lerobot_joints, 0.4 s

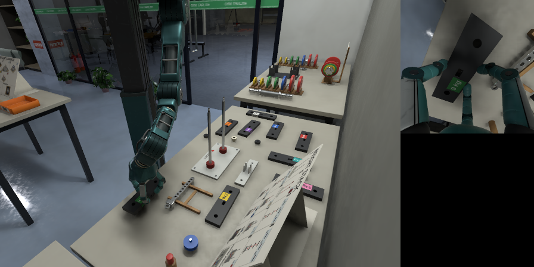R joints 99 33 51 -37 -99 -68, -52 -427 36, 1 0 -100, 85 -52 1, 56, tips 0 -50 152, 25 15 150, -26 15 149. Torso joints 708. Base. Camera 129 -1026 636, 3 86 -51, 100 -6 -4
{"j1.pos": 99.0, "j2.pos": 32.6, "j3.pos": 50.6, "j4.pos": -36.5, "j5.pos": -98.9, "j6.pos": -68.2, "grip.pos": 38, "thumb_x.pos": 0.0, "thumb_y.pos": -49.6, "thumb_z.pos": 152.3, "index_x.pos": 25.4, "index_y.pos": 14.6, "index_z.pos": 149.6, "middle_x.pos": -25.6, "middle_y.pos": 14.8, "middle_z.pos": 149.4, "t1.pos": 707.7, "forward.pos": 0.0, "left.pos": 0.0, "turn_left.pos": 0.0}

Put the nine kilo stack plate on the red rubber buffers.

{"j1.pos": 98.9, "j2.pos": 31.1, "j3.pos": 62.6, "j4.pos": -38.3, "j5.pos": -107.4, "j6.pos": -74.8, "grip.pos": 27, "thumb_x.pos": 0.0, "thumb_y.pos": -11.2, "thumb_z.pos": 140.3, "index_x.pos": 10.3, "index_y.pos": -6.4, "index_z.pos": 139.7, "middle_x.pos": -12.6, "middle_y.pos": -4.2, "middle_z.pos": 140.4, "t1.pos": 708.2, "forward.pos": 0.3, "left.pos": 0.0, "turn_left.pos": 0.0}
